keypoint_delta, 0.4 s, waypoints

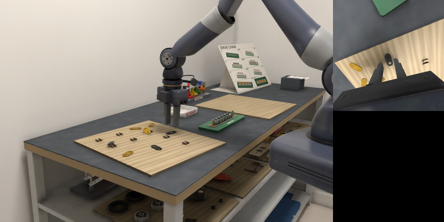R 20 331 1123, -1 100 1, 66 1 -75, 32. Base. Camera 381, 0 25 97, 100 -1 0

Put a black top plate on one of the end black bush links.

R499529498500500500501500500 B500500500
